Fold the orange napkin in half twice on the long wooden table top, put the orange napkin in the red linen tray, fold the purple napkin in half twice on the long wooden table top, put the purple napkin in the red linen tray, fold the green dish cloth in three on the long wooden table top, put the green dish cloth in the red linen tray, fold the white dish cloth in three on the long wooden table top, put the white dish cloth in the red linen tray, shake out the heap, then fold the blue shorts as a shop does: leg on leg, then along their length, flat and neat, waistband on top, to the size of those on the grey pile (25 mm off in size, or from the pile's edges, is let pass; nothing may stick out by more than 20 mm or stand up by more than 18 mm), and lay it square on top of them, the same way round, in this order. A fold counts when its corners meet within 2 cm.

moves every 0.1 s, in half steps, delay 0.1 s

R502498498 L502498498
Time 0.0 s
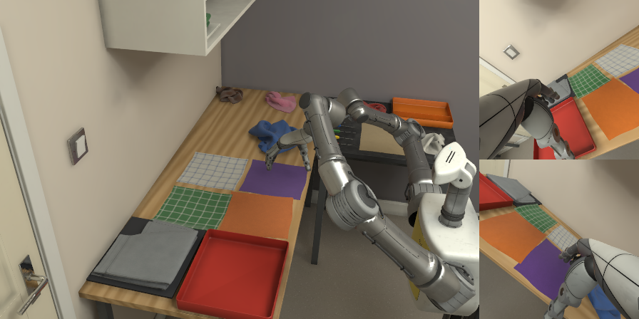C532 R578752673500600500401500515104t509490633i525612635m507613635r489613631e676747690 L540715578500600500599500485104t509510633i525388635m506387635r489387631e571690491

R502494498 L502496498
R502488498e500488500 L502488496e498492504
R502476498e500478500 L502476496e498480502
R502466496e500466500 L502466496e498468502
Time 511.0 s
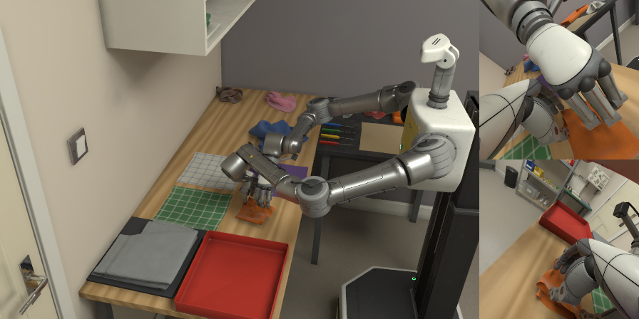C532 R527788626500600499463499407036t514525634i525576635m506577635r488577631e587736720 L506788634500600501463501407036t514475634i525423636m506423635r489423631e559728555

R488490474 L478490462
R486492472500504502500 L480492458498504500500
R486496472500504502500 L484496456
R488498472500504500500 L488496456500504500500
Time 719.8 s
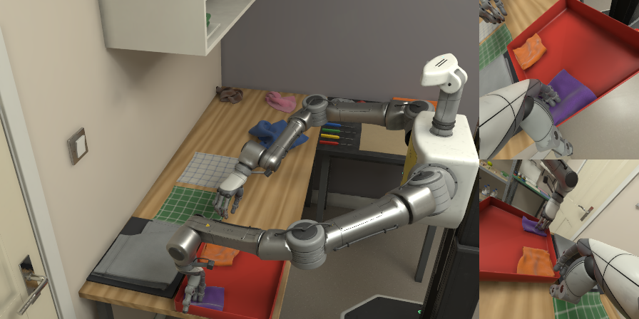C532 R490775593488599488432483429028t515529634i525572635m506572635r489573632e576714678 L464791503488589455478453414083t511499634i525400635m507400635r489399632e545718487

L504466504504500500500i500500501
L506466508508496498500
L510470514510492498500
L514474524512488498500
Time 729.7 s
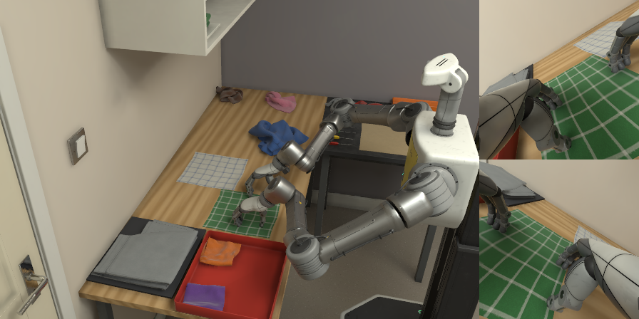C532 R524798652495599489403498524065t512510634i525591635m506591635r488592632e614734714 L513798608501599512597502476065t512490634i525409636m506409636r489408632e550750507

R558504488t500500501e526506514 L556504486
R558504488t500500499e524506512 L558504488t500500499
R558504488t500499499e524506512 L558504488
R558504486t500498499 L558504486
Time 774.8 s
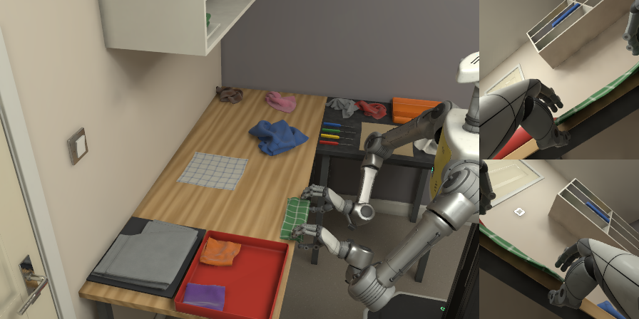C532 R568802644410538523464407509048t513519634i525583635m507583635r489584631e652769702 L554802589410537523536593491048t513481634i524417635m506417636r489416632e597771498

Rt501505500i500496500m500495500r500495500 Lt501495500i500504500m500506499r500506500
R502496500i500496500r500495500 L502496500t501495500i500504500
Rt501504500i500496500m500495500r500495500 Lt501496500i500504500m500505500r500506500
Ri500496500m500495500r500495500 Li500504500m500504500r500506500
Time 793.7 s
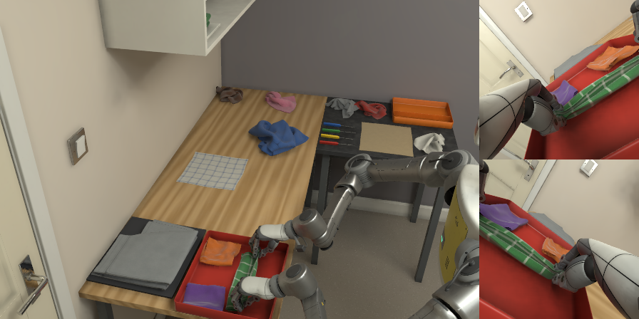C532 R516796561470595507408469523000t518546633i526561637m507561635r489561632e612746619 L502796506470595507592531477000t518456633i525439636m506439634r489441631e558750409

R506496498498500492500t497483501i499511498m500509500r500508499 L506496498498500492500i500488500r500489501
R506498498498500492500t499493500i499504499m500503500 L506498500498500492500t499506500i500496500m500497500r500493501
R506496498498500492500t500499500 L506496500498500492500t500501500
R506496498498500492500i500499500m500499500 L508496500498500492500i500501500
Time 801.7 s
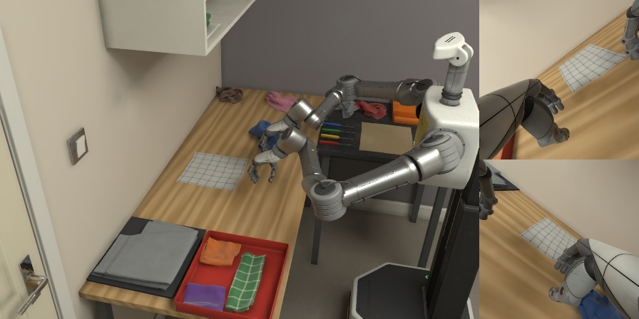C532 R533774701499600497403500523038t514524634i525578635m507578635r489579631e624725758 L521774649501600502597500477038t514476634i525422635m506422635r489422632e569731555

R454508528496502504500 L458506540
R456510528496502502500 L458508538506502502500
R456512528494500502500e488502488 L460512538506500502500e494502542
R456512526494500504500e488502488 L460512536506500502500
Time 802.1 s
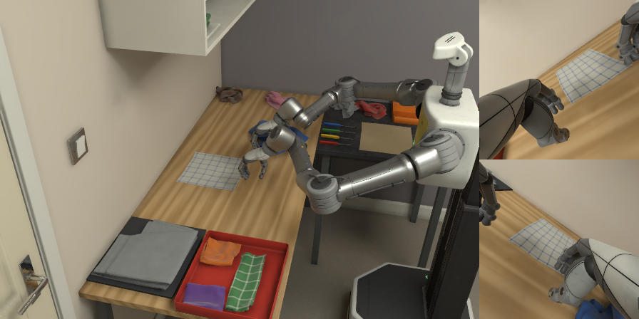C532 R523777707499600493403500524039t514523634i525578635m507578635r489579631e622725756 L512776657502600506597500476038t514477634i525422635m506422635r489422632e568731564

R458514526496500504500 L460512534506500502500
R458516526496502504500 L460516532508500500500
R458516526496502504500 L458516530508500500500
R458518526496500504500 L458516530506500502500
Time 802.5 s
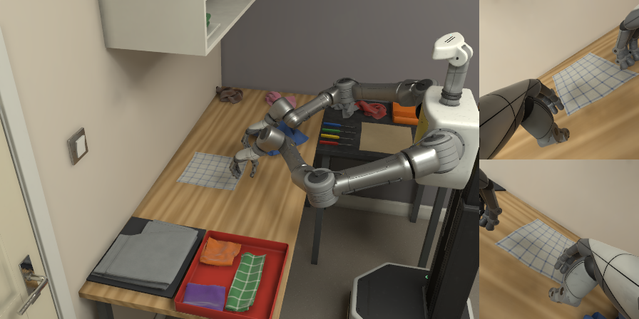C532 R514780712497599490403499524039t514523634i525578635m507578635r489579631e620727753 L503780665503599510597500476038t514477634i525422635m506422635r489422632e567732573

R460518526 L460518530
R460520526 L460522530504500502500
R460524526 L458526528
R462530524 L458530526
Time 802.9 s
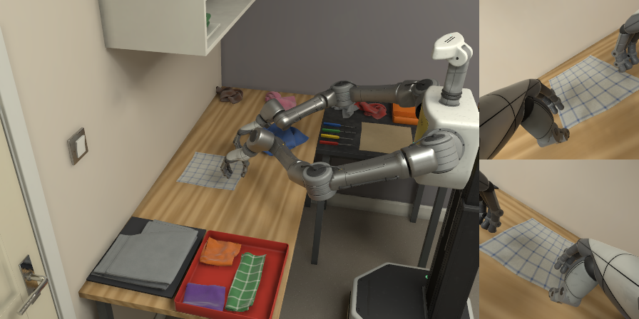C532 R504785718496599489403499524039t514523634i525578635m507578635r489579631e616729748 L494785672503599512597500476038t514477634i525422635m506422635r489422632e568733585

R464534522 L460534522
R470536516 L466538518
R476538508 L474540510
R484538504 L482538504
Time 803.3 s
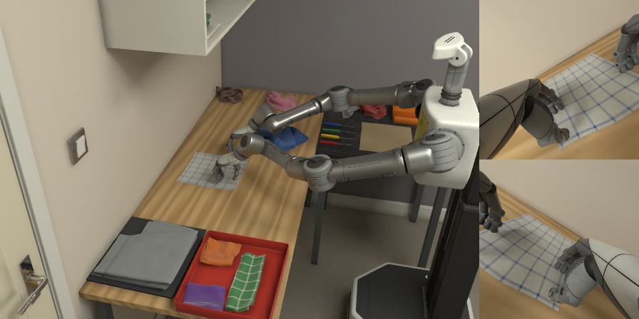C532 R497794723496599488403499524039t514523634i525578635m507578635r489579631e612732740 L486793676503599512597500475038t514477634i525422635m506422635r489422632e571734598

R494530500e486512470 L492532500
R500522498e490508478 L500524498
R502510498 L504512496
hold
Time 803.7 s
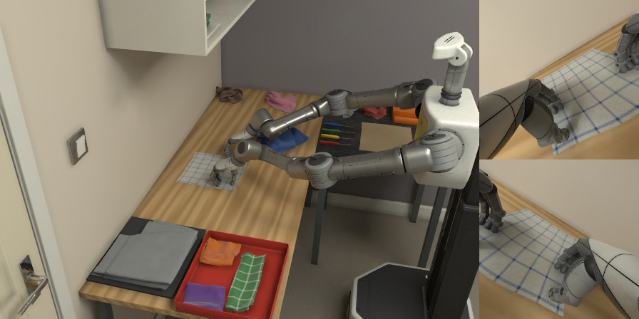C532 R496798723496599489403498524039t514523634i525578635m507578635r489579631e610733737 L484798677502599512597501476038t514477634i525422635m506422635r489422632e573736603

hold
Lm500500501
R504502496m500500501
R510502492 L510504492
R518502488 L518504486
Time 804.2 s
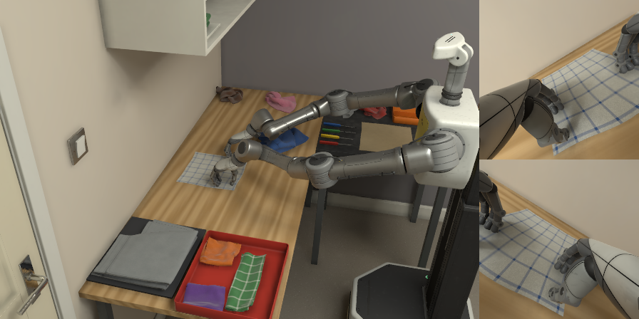C532 R496798722495599489403498524039t514523634i525578635m507578635r489579631e611733738 L485798677501599512597502476038t514476634i525422635m506422635r489422631e573736602

R526502482t500500501 L526504478e492508460
R532502476 L532504474
R538502472 L538504470
R542504468t500499500 L544504466m500501500
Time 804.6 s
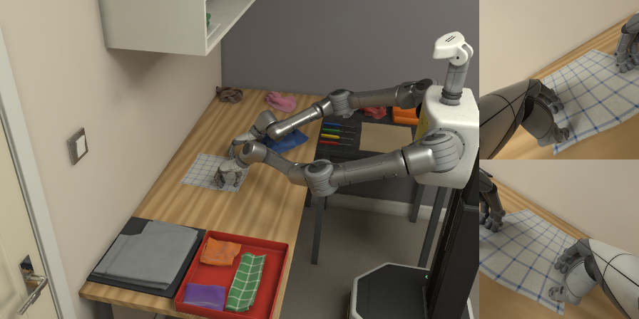C532 R502798718495599489403498524037t514525634i525578635m507578636r489579631e615735743 L490798672501599512597502476038t514476634i525422635m506421636r489422631e571738590

R544504468t500498500 L544504466t500502501
R544504468t500497500 L542504468
R544504470 L542504468
R544504470498500498500 L544504468t499503500
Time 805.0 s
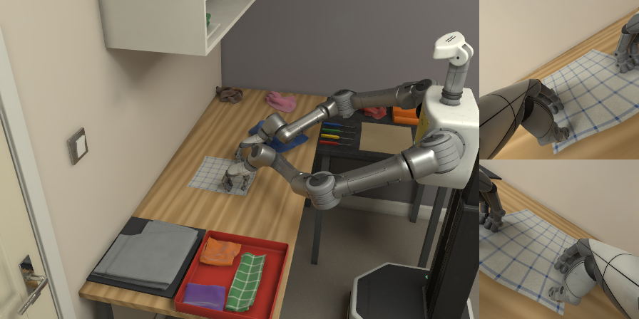C532 R511798712495599489403497524038t514524634i525578635m507578636r489579631e620738747 L499798666501599513597502476037t514475634i525422635m506422636r489422632e571742577

R544504468t500498500e516508514 L544504468t499504500
R544504468t500498500e512506512 L544504468e504508456
R544504468m499500500 L544504468
R544504468t500498500 L544504468
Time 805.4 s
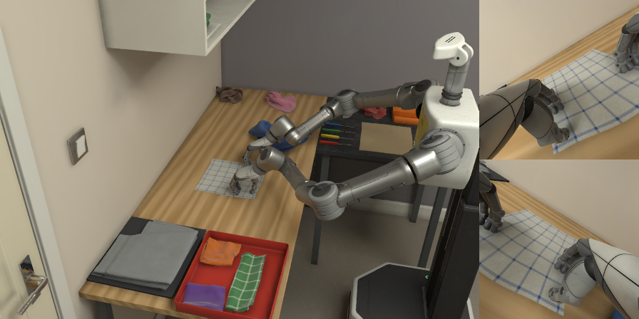C532 R519798706495599489403498524039t514523634i525578635m506578635r489579631e623739751 L508798660501599513597502476038t514476634i525422635m506422635r489422632e572744567

R544504470 L542504468
R544504470 L542504466
R544504468 L544504468t499503500m500499500
R544504468m501500500 L544504468
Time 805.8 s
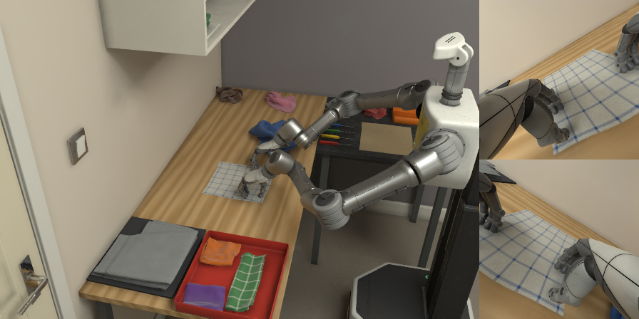C532 R528798699495599489403498524039t514523634i525578635m506578635r489579631e627742752 L516798653501599513597502476038t514476634i525422635m506422635r489422632e575746558

R544504470e510508504 L544504468e512504464
R546504472 L544504470e510502466
R546504474 L544504472
R546504476m500500501 L546504474
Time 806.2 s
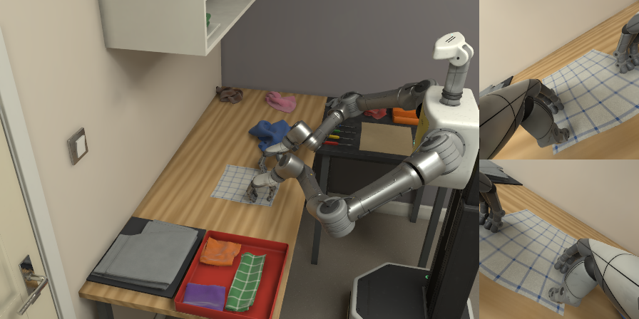C532 R536798694495599489403498524039t514523634i525578635m507578635r489579631e630744754 L525798647501599513597502476039t514477634i525422635m506422635r489422631e578747549

R548504478t500498501 L548504478
R548504478 L548504478
R550504480 L550504480
R550504482e514508506 L550504480t499503501
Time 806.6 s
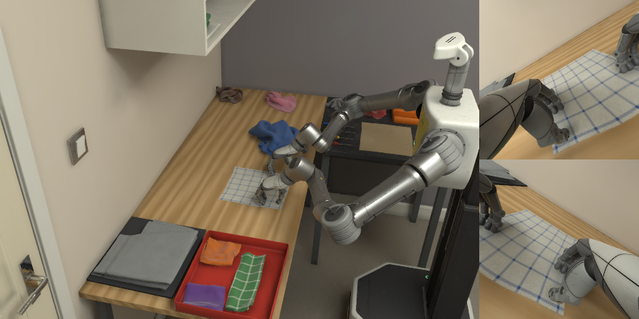C532 R546798689495599489403498524039t514523634i525578635m507578636r489579631e633747755 L534798643501599513597502476039t514477634i525422635m506422635r489422632e581750543

R550504484e514506508 L550504482
R550504484e516510506 L550504484
R552504486e518512506 L552504486
R552504488e518512506 L552504486
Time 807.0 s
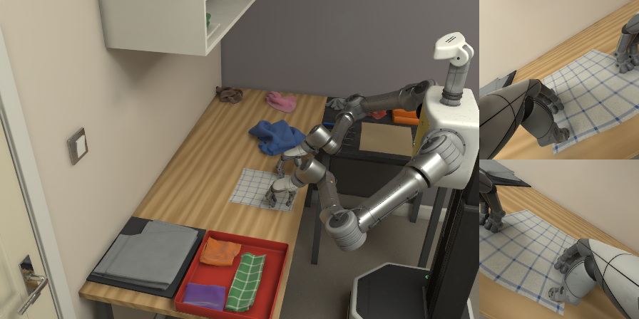C532 R556798686495599489403498524039t514523634i525578635m507578636r489579631e637749757 L544798640501599513597502476038t514476634i525422635m506421635r489422632e584751539

R548504490e516510506 L548504486m500501500
R542504490e514510504 L542504488
R534504492t500498500e512508502 L534504492
R526504494e508506502 L526504494t499504500
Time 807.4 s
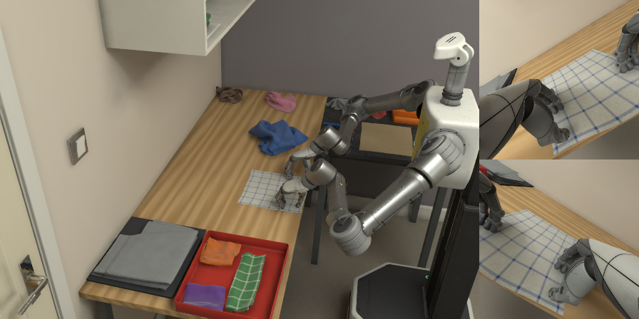C532 R564798684495599489403498524039t514523634i525578635m507578636r489579631e640750758 L552798638501599513597502476038t514476634i525422635m506422635r489422632e587753536

R516504498m499499500
L508504498
hold
Lm500499500
R504504500
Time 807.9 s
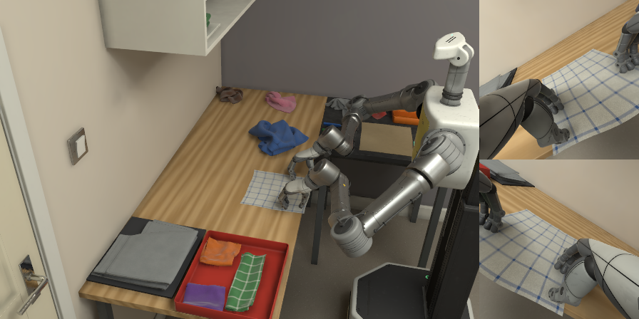C532 R565798683495599489403498524039t514523634i525578635m506578635r489579631e641751759 L554798637502599513597502476039t514477634i525422635m506422635r489422632e587754536

R506504500 L508504498
R510504498t500499500 L510504498
R512504498m501500500 L512504496
R510504498 L514504496t500503501
R508504500m501501500
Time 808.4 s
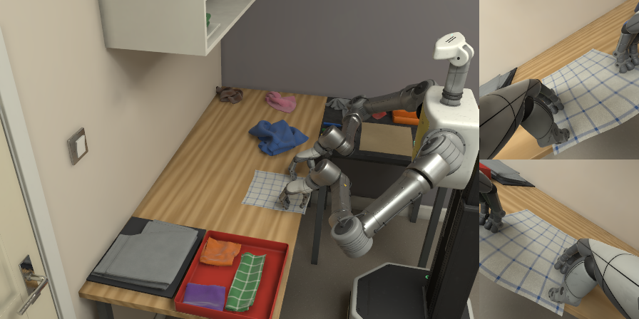C532 R567798683495599489403498524038t514523634i525578635m506578635r489579631e641751759 L555798637502599513597502476039t514477634i525422635m506422635r489422632e588754535

hold
Lt500500499
Lt500499500
R502502500m499500501 L504502500m500501501
R502496500500500500500 L504496500500500500500t500498500i500501500m500500501r500501500e494492500
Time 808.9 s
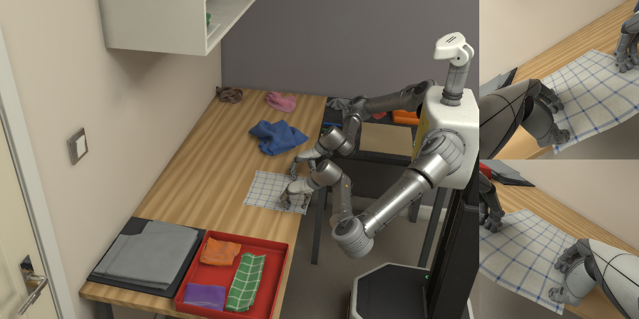C532 R567798683495599489403498524039t514523634i525578635m507578635r489579631e641751759 L556799637501599513597502476041t514479634i525422635m507421635r489422632e588754535

R502490500500500502500 L504488498500500502500t501493499i500504500m500502500r500504500
R502480500502500504500 L502480498500500504500t501489498i500506499m500503499r500506500
R504472500502500508500t500501500 L504472498500500506500t500501500i500498500m500500499r500498500
R508472500506502512500 L506474496500500512500t499504500m500499500
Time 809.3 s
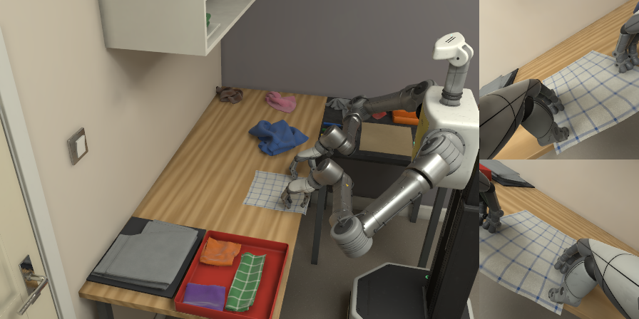C532 R567796683493599489403496524040t514522634i525578635m506578636r489579631e641751759 L556796637499599513597504476030t515471633i525427635m507423635r489426632e587753535

R512476502510502514500 L508476494498500518500
R516480502512502516500 L512480488498498522500
R522482504514502518500 L516482484498498522500
R526486504514502520500e508506500 L520486480496498522500
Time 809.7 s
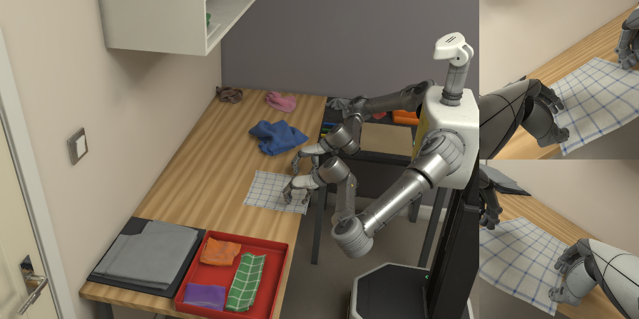C532 R569791684482598497405484525039t514523634i525578635m506578636r489579631e643752759 L557791635486598512596517476038t514476634i525422635m507422635r489421632e589754534

R528488504514502518500e510510500 L520488480496498522500
R528492502514502518500e512516500 L522492484496498522500
R528498500512500518500e512518494 L524498486498498522500
R526500498510500520500e516520496 L524500490500498522500
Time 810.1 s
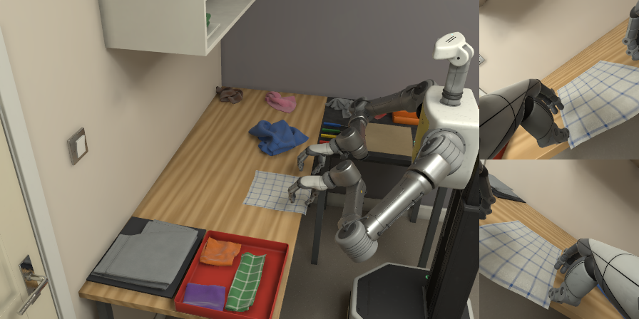C532 R574789685469595507408468523039t514523634i525578635m506578636r489579631e645755758 L561788631470595509592532477038t514476634i525422635m507422635r489421632e592757532

R526502496506500522500e520522494 L524502492502500522500
R526504494506500522500e520522494 L524504494504500522500
R526506494506500522500e520522494 L526506494506500522500
R524508494504500520500 L526508494506500520500
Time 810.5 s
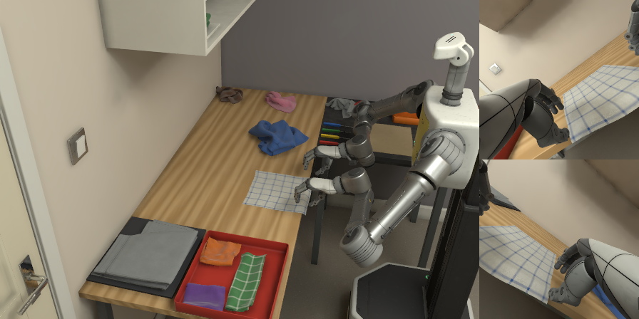C532 R579789684454588512415453521039t514523634i525578635m506578636r489579631e650760757 L565789629455588511586547479038t514476634i525422635m507422635r489421632e597762531

R522510494504500518500 L524510496504500518500
R518508494504500514500 L520508498504500514500
R514506494502500510500 L514506498502500510500
L508504498
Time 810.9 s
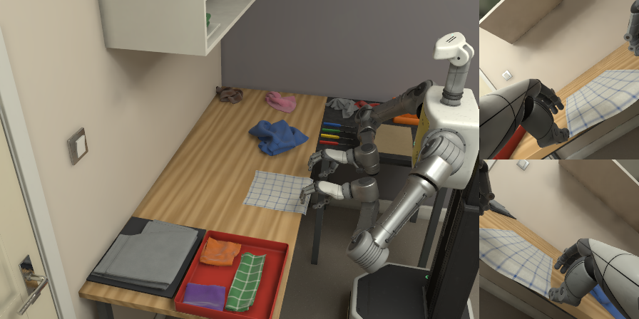C532 R583790683444581514421442520039t514523634i525578635m506578636r489579631e653764756 L569790628444582514579557480039t514476634i525422635m507422635r489421632e601766530

L504500498500500502500e496496500
hold
hold
hold
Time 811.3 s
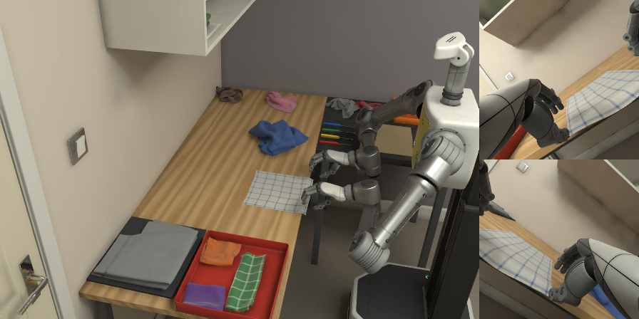C532 R583790683443581514422441520039t514523634i525578635m506578636r489579631e653764756 L569790628443581514578559480039t514476634i525422635m507422635r489421632e600765530

hold
Re484486502
Re462468506
Re448456506
Re444452502
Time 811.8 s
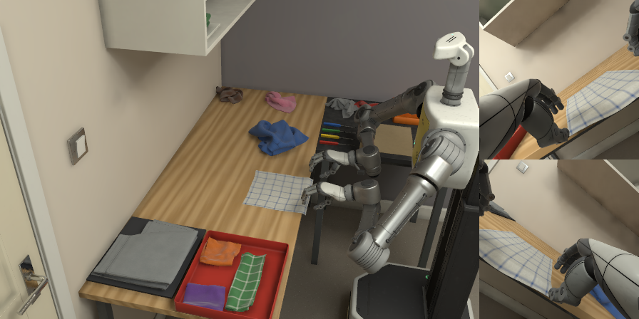C532 R583790683443581514422441520039t514523634i525578635m506578636r489579631e647759757 L569790628443581514579559480039t514476634i525422635m507422635r489421632e600766530

Re452456500
hold
hold
R504502500502500502500t500499500 L504502500502500504500t500501500i500499500m500499500r500499500
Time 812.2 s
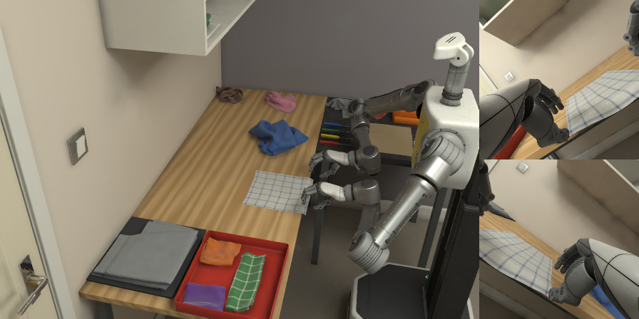C532 R583790683443581514422441520039t514523634i525578635m506578636r489579631e641753757 L569790628443581514579559480039t514476634i525422635m507422635r489421632e600765530

R504506500502500508500t499496500i500504500m500504500r500504500 L504508500502500508500t499505500i500496500m500495500r500496500
R506512498504500512500t499495500i500505500m500505500r500505500 L504512500502500512500i500496500r500496500
R506516498504500516500e516526490 L504516498504500516500i500497500r500497500
R508520498504500520500e530538490 L506520498506500520500
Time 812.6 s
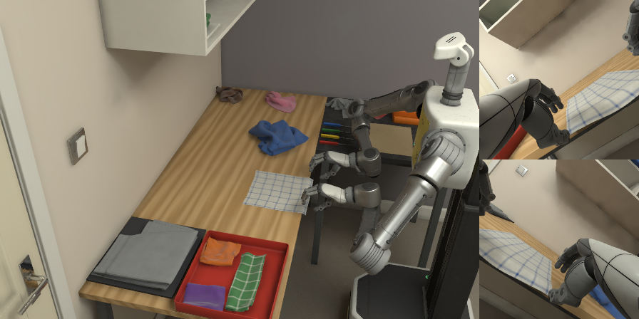C532 R583792683438577516426436518047t513519634i525582635m506582636r489583631e643757756 L570792628438577516574564481047t513481634i525418635m507417635r489417632e602767530

R508520498504500520500e538542490 L508520498504500520500
R506520498504500520500e534536490 L508520498504500520500
R506518500504500518500e528530490 L506518498504500518500
R506514500504500514500e522524492 L504514500504500514500
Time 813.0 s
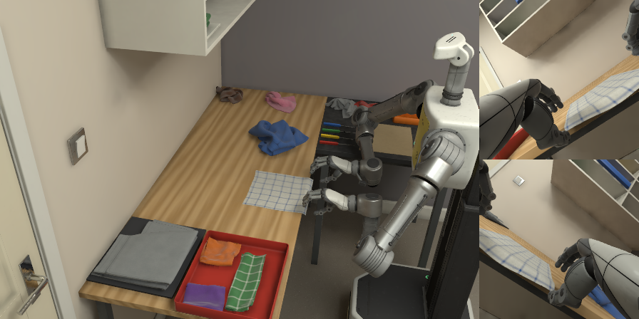C532 R584796683427566518436425516049t513518634i525583635m506583636r489584631e650764753 L570796628427566518564575484048t513481634i525417635m507417635r489417632e605770531

R504510498502500510500e518518494 L504510500502502510500
R502504498e512510496
hold
hold
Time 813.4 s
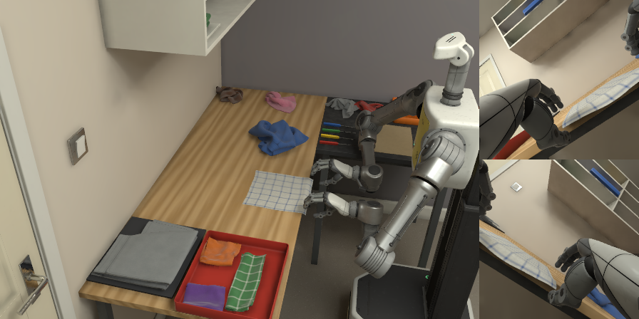C532 R584798683424562519440421515049t513518634i525583635m506583636r489584631e653767752 L571798628424561519559579484048t513481634i525417635m507417635r489417632e606771531

hold
hold
R502504500502500504500 L502504500502500504500
R502508500502500508500 L502508500502500508500
R500514500502500512500 L500514500502498510500
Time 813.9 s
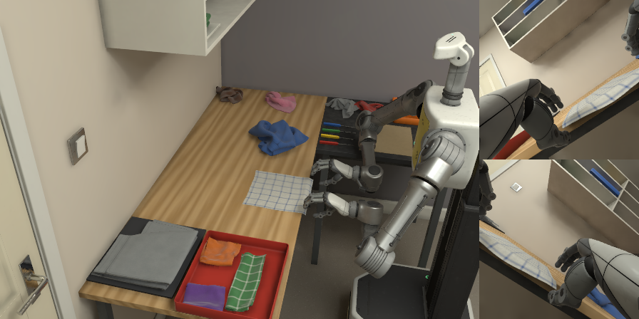C532 R584799683423560520442420515049t513518634i525583635m506583636r489584631e653768752 L571799628422560520558580485048t513481634i525417635m507417635r489417632e606771531

R498518500504500514500e514518490 L498516500504500514500
R496518502504500518500e522524488 L496518500504500518500
R494516502504500520500e516522486 L494516502504500518500
R492512502504500518500 L492512502506500518500
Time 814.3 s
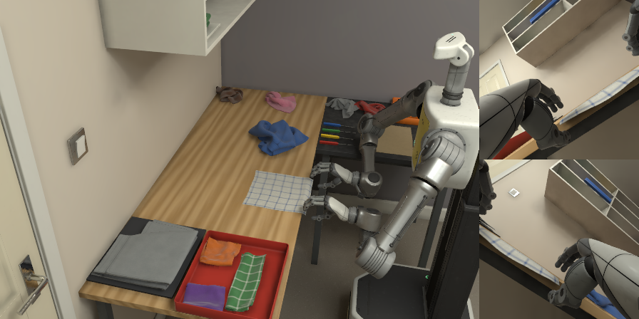C532 R583802683416550521451414513049t513518634i525583635m506583636r489584631e656772749 L570802628416550521549586487048t513481634i525417635m507417635r489417632e607774533

R490504502504500516500 L490506502504500516500
R486500502504500512500 L486502504502500512500
R484498504504500510500 L484498504502500510500
R486498504502500508500 L486498504502500508500
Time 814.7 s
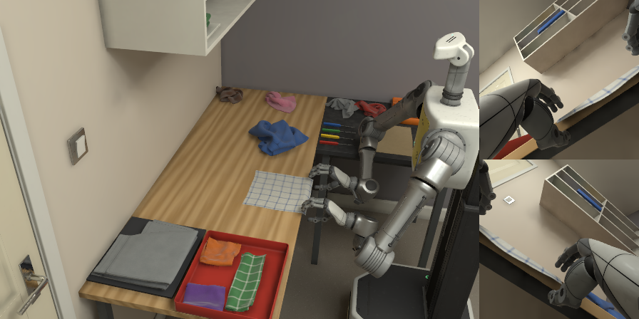C532 R580803684411541523461409510049t513518634i525583635m506583636r489584631e655773747 L566803629411541522539591490048t513481634i525417635m507417635r489417632e607775536

R490498504500500506500 L490496502502500504500
R496498502
L500498500500500502500
hold
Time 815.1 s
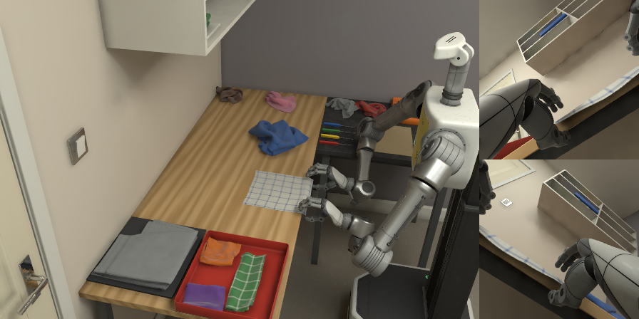C532 R578802684410537523464407510049t513518634i525583635m506583636r489584631e654773747 L565802629410538523537593491048t513481634i525417635m507417635r489417632e606775537

L500498500500500500500
Rt501503500i500499500m500498500r500498500 Lt500498500i500502500m500501500r500502500
R502498500t501507500i500495500m500494500r500495500 L502498500t501495500i500505500m500505500r500505500
R502496500 Lr500505500
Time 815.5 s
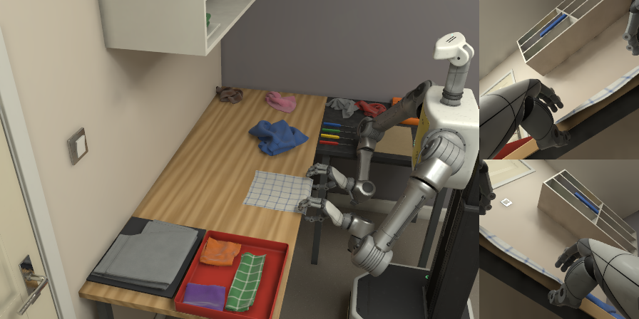C532 R578802684410537523464407510046t514520634i525583635m506582636r489583631e654773747 L564802630410538523536593491046t514480634i525419635m507418635r489418632e606775537

Rt501505500i500495500m500494500r500495500 Lt501496500i500505500m500505500r500505500
Rt501504500i500495500m500494500r500495500 Lt500497500i500505500m500504500r500505500
Rt501504500i500495500m500494500r500495500 Lt500497500i500505500m500504500r500505500
Rt501504500i500495500m500494500r500495500 Lt500497500i500505500m500504500r500506500
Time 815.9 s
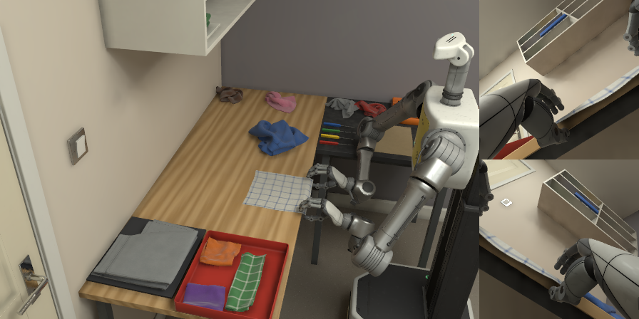C532 R578802684410537523464407510032t515527634i525576635m506574636r489576631e654773747 L564802630410538523536593491035t514475634i525425635m507424635r489425632e606775537

Rt501504500i500495500m500494500r500495500 Lt500497500i500505500m500504500r500506500
Rt501504500i500495500m500494500r500495500 Lt501497500i500505500m500504500r500506500
Rt501504500i500495500m500494500r500495500 Lt501497500i500505500m500504500r500506500
Rt501504500i500495500m500494499r500495500 Lt501496500i500505500m500504500r500506500
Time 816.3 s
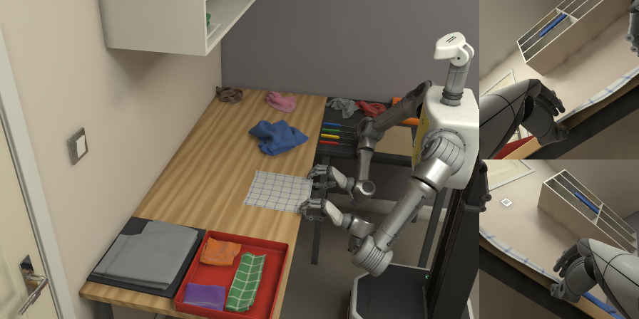C532 R578802684410537523464407510020t515532634i525569635m506566636r489570631e654773747 L564802630410538523536593491026t515472634i525432635m506429635r489432632e606775537

Rt501504500i500495500m500494499r500495500 Li500505500m500505500r500506500
Rt501504500i500495500m500495500r500495500 Lt501496500i500505500m500505500r500506500
Rt501504500i500495500m500496500r500495500 Lt501496500i500505500m500505500r500506500
Rt501504500i500495500m500495500r500495500 Li500506500m500505500r500506500
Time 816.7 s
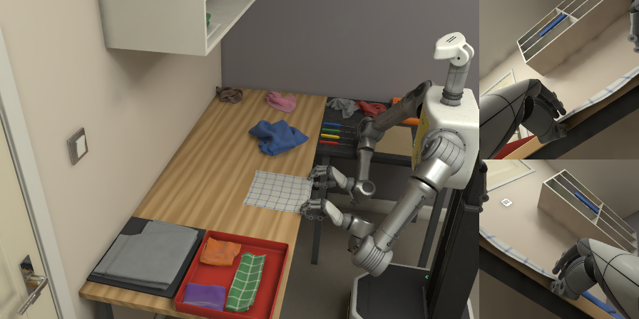C532 R578802684410537523464407510009t516536634i525563635m506560636r489563631e654773747 L564802630410538523536593491015t516468634i525438636m506435635r489440632e606775537

Rt501504500i500495500m500494500r500495500 Lt501496500i500506500m500505500r500505500
Rt501504500i500494500m500494499r500495500 L502498500t501496500i500507499m500505500r500506500
Rt501504500i500494500m500498499r500495500 Li500508498m500505500
Rt501505500i500493499r500495500 L500500500t501496501m500505500
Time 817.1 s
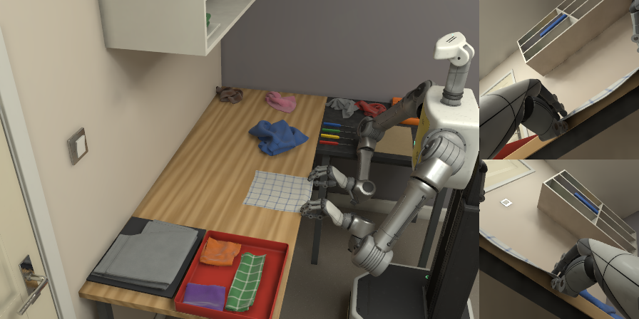C532 R578802684410537523464407509002t517540635i525558636m506558637r489557631e654773747 L565802630410537523536593491006t516463634i526441637m507441636r489447632e606775537

Rt501506500i500497499r500495500 Lt501496501i499503499m500506500
Rt501506500i499497499 Lt501495500m500506499
Rt501508499 Lt501494500m500502499
Rt501509497i498493498m500496498 Lt501494500
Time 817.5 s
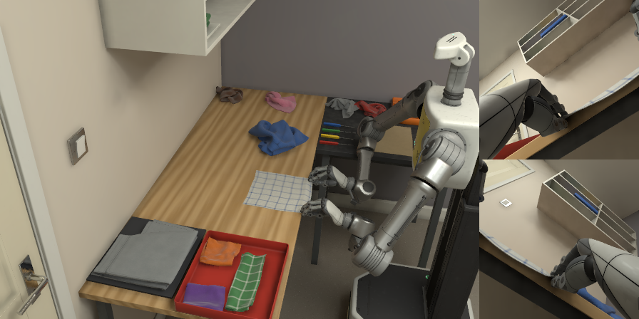C532 R579802684410537523464407510000t517542636i525556636m506559637r489552632e654773747 L565801629410537523536593491000t517459635i526443636m507443637r489448632e606775537

Rt502519493i497487495m500492497 Lt501494499
Rt504529487i495481492m500489495 Lt501493499
Rt504531486i495479491m499488495 Lt501487495i498509497m499506497
Rt504530486 Lt503477490i496515494m499510495
